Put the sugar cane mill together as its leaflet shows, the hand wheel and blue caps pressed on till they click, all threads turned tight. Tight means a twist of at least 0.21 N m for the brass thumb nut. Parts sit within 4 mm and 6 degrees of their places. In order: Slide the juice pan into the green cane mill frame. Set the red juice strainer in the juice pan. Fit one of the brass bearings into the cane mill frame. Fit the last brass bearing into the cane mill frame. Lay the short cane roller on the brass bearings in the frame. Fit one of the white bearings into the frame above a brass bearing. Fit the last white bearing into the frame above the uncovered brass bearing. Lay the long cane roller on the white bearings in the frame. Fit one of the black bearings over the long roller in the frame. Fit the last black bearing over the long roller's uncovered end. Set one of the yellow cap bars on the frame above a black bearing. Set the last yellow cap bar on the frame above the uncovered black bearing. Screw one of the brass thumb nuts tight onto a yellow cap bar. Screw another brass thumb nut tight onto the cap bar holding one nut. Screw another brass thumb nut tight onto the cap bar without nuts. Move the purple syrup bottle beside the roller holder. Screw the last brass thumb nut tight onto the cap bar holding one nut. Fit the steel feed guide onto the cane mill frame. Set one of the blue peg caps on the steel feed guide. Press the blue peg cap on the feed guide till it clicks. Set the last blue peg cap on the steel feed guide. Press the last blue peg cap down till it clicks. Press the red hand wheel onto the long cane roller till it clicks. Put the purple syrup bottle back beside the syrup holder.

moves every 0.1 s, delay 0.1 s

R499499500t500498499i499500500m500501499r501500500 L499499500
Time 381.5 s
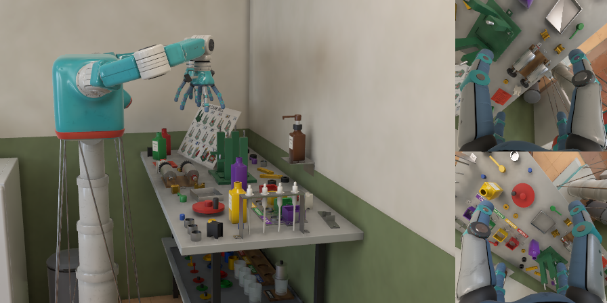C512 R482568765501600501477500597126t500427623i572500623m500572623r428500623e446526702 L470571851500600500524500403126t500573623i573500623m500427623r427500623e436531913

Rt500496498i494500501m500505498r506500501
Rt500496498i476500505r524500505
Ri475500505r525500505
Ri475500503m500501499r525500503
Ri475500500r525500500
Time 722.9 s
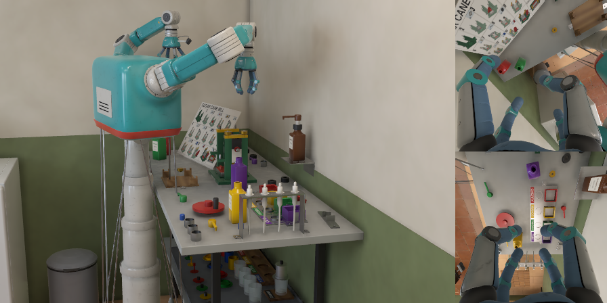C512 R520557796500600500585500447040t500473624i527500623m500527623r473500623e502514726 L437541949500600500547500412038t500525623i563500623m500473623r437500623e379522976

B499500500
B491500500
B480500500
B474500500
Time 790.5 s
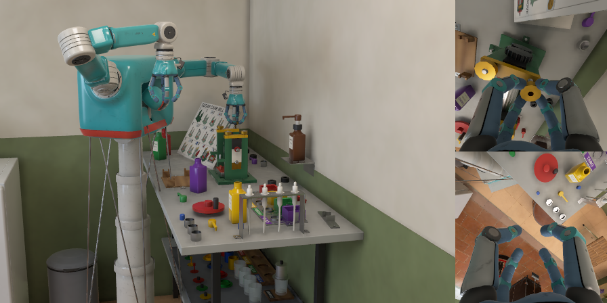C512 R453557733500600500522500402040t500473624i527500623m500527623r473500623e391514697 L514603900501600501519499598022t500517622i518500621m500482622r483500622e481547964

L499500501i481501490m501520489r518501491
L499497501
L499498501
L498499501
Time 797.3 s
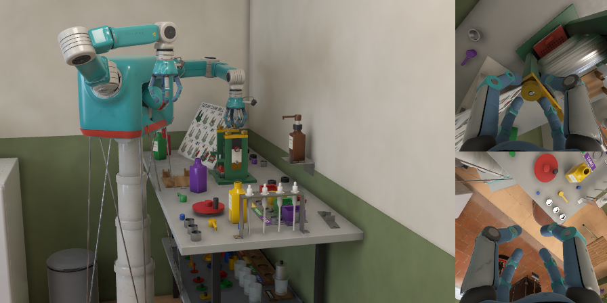C512 R453557733500600500522500402040t500473624i527500623m500527623r473500623e391514697 L513607900500600501556501417041t500527623i527500623m500473623r473500623e481547965

L499499500500444500500
L500499500500444500500
L500499500500444500500e501500499
L499498500500443500500
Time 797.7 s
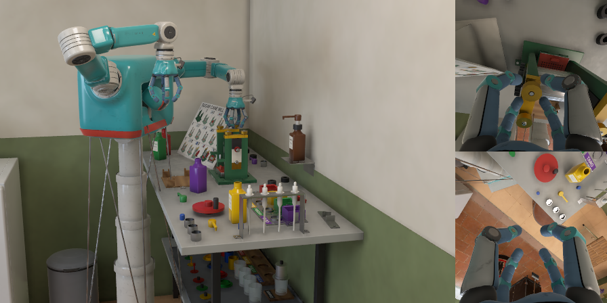C512 R453557733500600500522500402040t500473624i527500623m500527623r473500623e391514697 L513606900501600501599500485041t500527623i527500623m500473623r473500623e481547965

L499498500500443500500
L499499500500444500500
L499499501500444500500
L499498501500444500500
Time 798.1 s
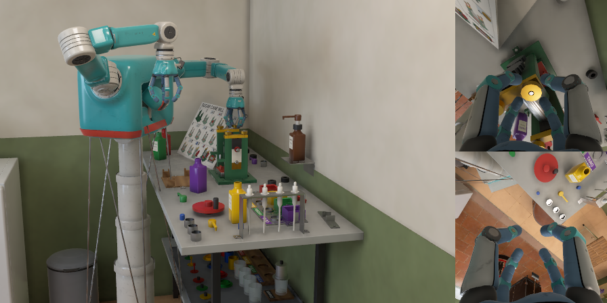C512 R453557733500600500522500402040t500473624i527500623m500527623r473500623e391514697 L513606900500600501577499563041t500527623i527500623m500473623r473500623e481548965

L500498500501443500500
L500499500500444500500e501499499
L500499500500448500500
L499498500500467500500
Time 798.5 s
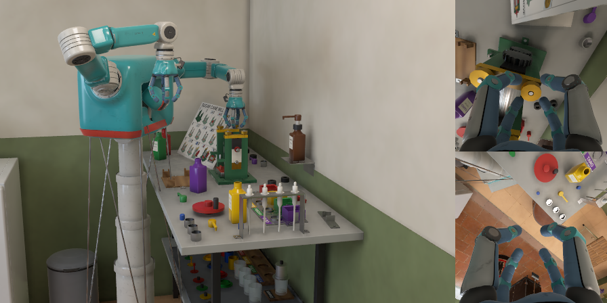C512 R453557733500600500522500402040t500473624i527500623m500527623r473500623e391514697 L513606900500600501505499600041t500527623i527500623m500473623r473500623e481548965

hold
hold
L499499500500500500500
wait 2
Lt500496500i496500500m500505500r505500500
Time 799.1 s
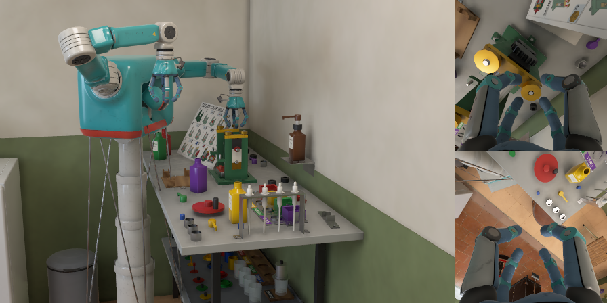C512 R453557733500600500522500402040t500473624i527500623m500527623r473500623e391514697 L513606900500600501486499599041t500527623i527500623m500473623r473500623e481548965

L500499500500501500500t500495500m500506500
Lt500495500i495500500r505500500
L499499501500501500500t500495500i495500500m500506500r506500500
L499499501500501500500t500495500i495500500m500506500r506500500
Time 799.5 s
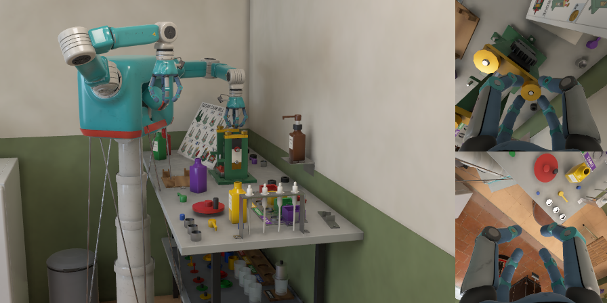C512 R453557733500600500522500402040t500473624i527500623m500527623r473500623e391514697 L513606900500600501487499599030t500522623i522500623m500479624r478500623e481548965

L499499500500501500500t500495500i495500500m500503500r506500500
L499499500500501500500t500495500i495500500m500501499r501500499
L499499500500505500500t500496498i494500497m500508496r508500496
L499499500500524500500t500490494i485500492m500518491r517500491
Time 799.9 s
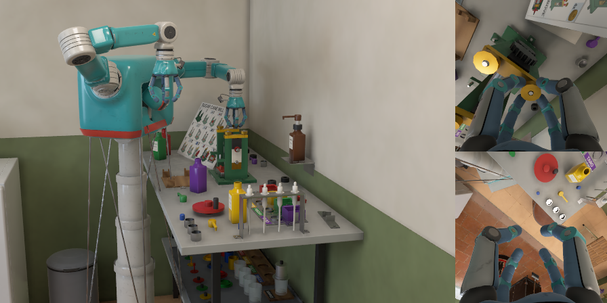C512 R453557733500600500522500402040t500473624i527500623m500527623r473500623e391514697 L513606900500600501490499600026t500519624i519500624m500479624r480500624e481548965

L500499500500544500500t500484491i478500487m500526486r525500486
L500499500500554500500t500484491i478500487m500526486r525500486
L499498500500556500500m500525486
L499498500500556500500t500487493i482500490m500521489r521500489
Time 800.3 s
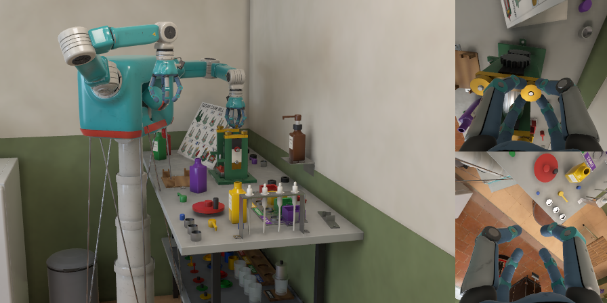C512 R453557733500600500522500402040t500473624i527500623m500527623r473500623e391514697 L513606900500600501559499580022t500518622i518500622m500482623r482500623e481548965

L499498500500556500500
L499498500500556500500
L499498500500556500500
L499498500500556500500e501495499
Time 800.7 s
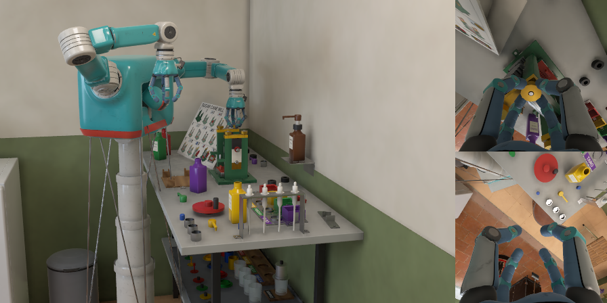C512 R453557733500600500522500402040t500473624i527500623m500527623r473500623e391514697 L513606900501600501600499501022t500518622i518500622m500482623r482500623e481548965

L499498501500557500500
L499498501500557500500
L499498501500556501500t500486492i481500489m500522488r522500488
L499498501500556501500t500484492i479500488m500524487r524500487
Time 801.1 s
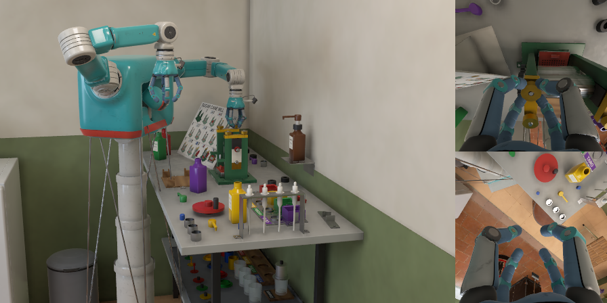C512 R453557733500600500522500402040t500473624i527500623m500527623r473500623e391514697 L513606900500600501574501433022t500518622i518500622m500482623r482500623e481547965

L499498501500556500500
L499498501500556500500
L499498501500556500500
L499498501500557500500
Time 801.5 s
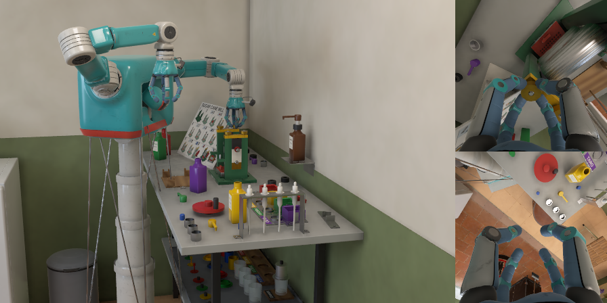C512 R453557733500600500522500402040t500473624i527500623m500527623r473500623e391514697 L513606900500600501501501400022t500518623i518500622m500482623r482500623e481547964

L499498501500557500500
L499498501500556500500
L499498501500556500500
L499498501500556500500
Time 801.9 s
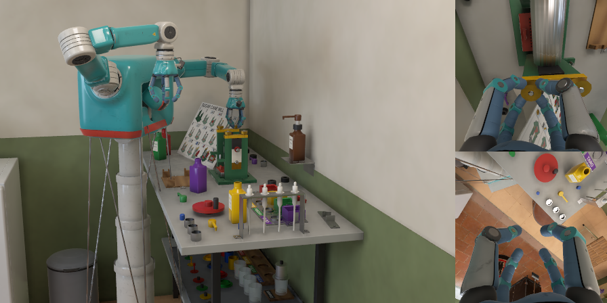C512 R453557733500600500522500402040t500473624i527500623m500527623r473500623e391514697 L513606900501600501426501433022t500518623i518500622m500482623r482500623e481547965

L499498501500556500500e501496500
L500498501500557501500
L500498501500557501500
L500498501500556500500t500486492i481500489m499522488r521500488
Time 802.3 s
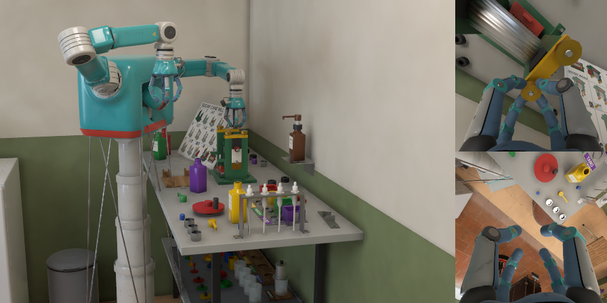C512 R453557733500600500522500402040t500473624i527500623m500527623r473500623e391514696 L513606900500600501400500510022t500518623i518500622m500482623r482500623e481546964

L500498501500556500500t500488493i483500491m499520490r519500490
L500498501500556500500t500486492i481500489m499522488r521500488
L500498501500552500500t500484491i478500487m499524486r524500486
L500498501500533500500i478500488m499524487
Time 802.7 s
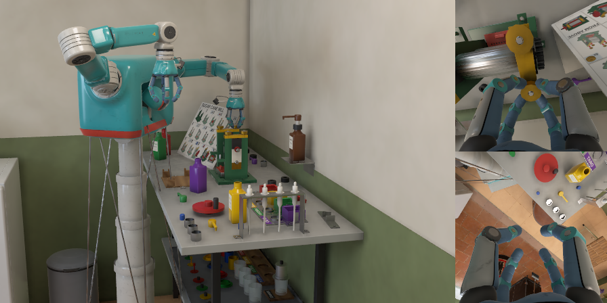C512 R453557733500600500522500402040t500473624i527500623m500527623r473500623e391514697 L513607900500600501443499582022t500517622i518500622m500482623r482500623e481546965

L500498501500513500500m499524487
Lm499524487
hold
Lt500488494i483500492m499519491r518500491
L500498500500499500500t500496498i494500497m500507497r507500497
Lt500501500i501500500m500499500r499500500
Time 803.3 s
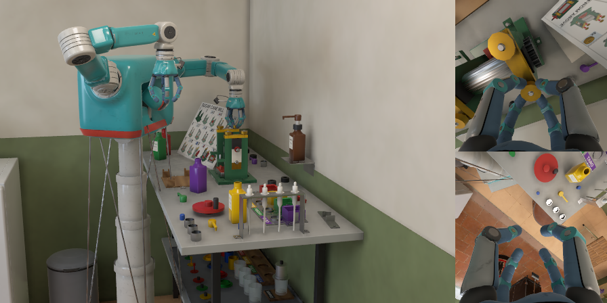C512 R453557733500600500522500402040t500473624i527500623m500527623r473500623e391514697 L513607900500600501448499585023t500518622i518500622m500482623r482500623e481546965

L500498500500499500500t500502500i502500500m500498500r498500500
L499499500500498500500t500503500i503500500m500497500r497500500
L499499500t500504500i503500500m500496500r496500500
L499499501500495500500t500507500i507500500m500493500r493500500
